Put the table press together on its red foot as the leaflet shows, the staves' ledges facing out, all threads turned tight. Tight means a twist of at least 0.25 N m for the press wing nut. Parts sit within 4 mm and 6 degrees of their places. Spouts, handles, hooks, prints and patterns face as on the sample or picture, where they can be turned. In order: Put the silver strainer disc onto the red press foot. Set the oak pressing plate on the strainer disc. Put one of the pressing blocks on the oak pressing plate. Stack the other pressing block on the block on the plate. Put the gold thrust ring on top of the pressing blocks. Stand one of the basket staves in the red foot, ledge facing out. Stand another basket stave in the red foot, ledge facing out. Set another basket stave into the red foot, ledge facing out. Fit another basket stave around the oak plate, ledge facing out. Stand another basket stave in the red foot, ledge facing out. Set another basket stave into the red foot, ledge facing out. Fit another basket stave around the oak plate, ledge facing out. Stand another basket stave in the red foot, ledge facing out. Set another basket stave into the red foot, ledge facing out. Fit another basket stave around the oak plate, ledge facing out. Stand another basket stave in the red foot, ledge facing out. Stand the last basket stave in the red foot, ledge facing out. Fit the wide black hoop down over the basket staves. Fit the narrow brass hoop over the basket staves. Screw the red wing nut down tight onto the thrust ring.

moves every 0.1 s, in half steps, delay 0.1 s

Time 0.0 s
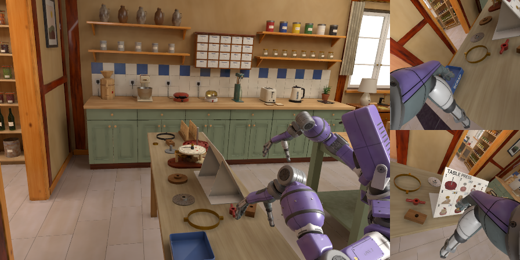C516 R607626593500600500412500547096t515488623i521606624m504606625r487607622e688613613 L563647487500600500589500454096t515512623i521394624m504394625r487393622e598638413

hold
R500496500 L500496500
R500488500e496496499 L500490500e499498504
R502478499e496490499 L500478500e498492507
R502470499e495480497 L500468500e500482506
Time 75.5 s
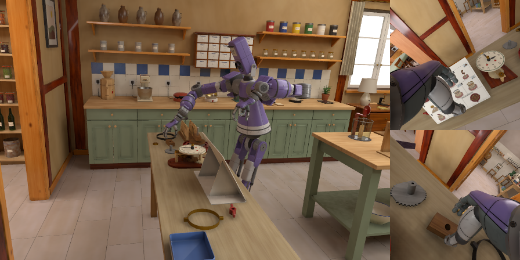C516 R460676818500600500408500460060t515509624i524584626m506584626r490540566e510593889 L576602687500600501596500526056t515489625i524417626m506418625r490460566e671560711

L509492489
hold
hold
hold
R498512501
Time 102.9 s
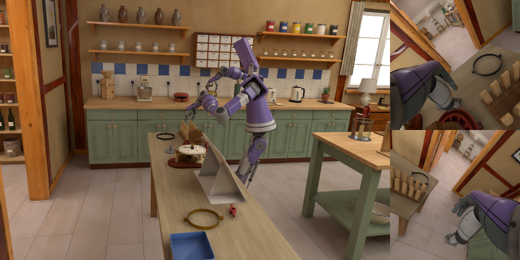C516 R545600960500600500401500489056t515511625i524582625m506582625r490540566e639573972 L495643832496600500599504510012t515473624i516437625m506456574r490460566e553616766

L479550589499482504500t500499500i499498500r500500501
L481548580501484502500r500500501e485514587
L485540558501488502500
L490532538501492502500
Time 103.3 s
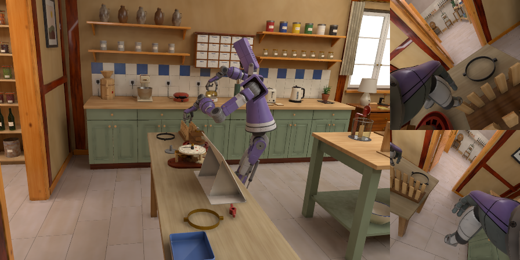C516 R545600960500600500401500489056t515511625i524582625m506582625r490540566e639573972 L491653850495600498597505523009t515471624i515436625m506457575r490460567e549621787

L495518518
hold
hold
hold
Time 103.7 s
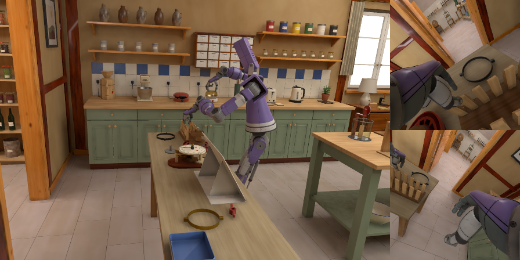C516 R545600960500600500401500489056t515511625i524582625m506582625r490540566e639573972 L490656853494600498596506525010t515471624i515436625m506457575r490460567e548622793

L502514499
L502528499500498500500
L502536499
L500534500
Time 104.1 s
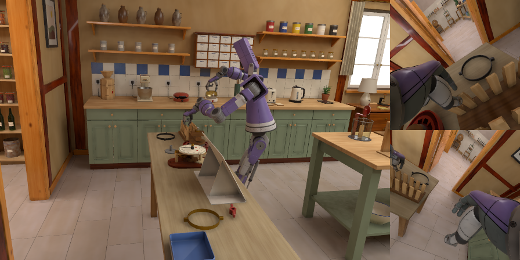C516 R545600960500600500401500489056t515511625i524582625m506582625r490540566e639573972 L490660853494600498596506526010t515471624i515436625m506457575r490460567e549623793

L500522500
hold
hold
Lt499497500i500502500
Lt500495500i501505500
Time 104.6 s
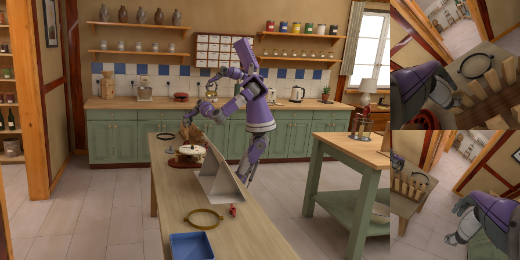C516 R545600960500600500401500489056t515511625i524582625m506582625r490540566e639573972 L490663853494600498596506526010t515471624i515436625m506457575r490460567e551625793

Lt500495500
Lt500495500i500505500m500499500
Lt500496500i500505500
Lt500496500i500505500
